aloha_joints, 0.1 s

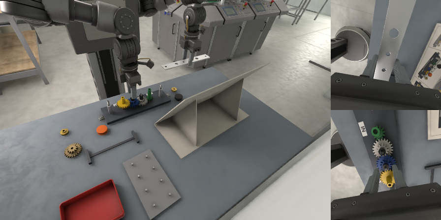R joints 110 4 -108 101 -69 17 -83, 480 -28 938, 0 0 -100, 100 -1 0, 32. L joints 127 43 -119 127 -72 19 79, 432 298 993, 0 0 -100, 100 0 0, 39. Torso joints 681. Base. Camera 1010 -214 1401, -57 40 -71, 52 85 6
[2.217, 0.753, -2.085, 2.211, -1.261, 0.336, 1.387, 0.36, 1.925, 0.066, -1.892, 1.755, -1.210, 0.294, -1.449, 0.29, 0.681, 0.000, 0.000, 0.000]

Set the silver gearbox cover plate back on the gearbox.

[2.170, 0.608, -2.054, 2.184, -1.199, 0.325, 1.515, 0.26, 1.960, 0.162, -1.855, 1.826, -1.206, 0.309, -1.433, 0.32, 0.682, 0.000, 0.000, 0.000]
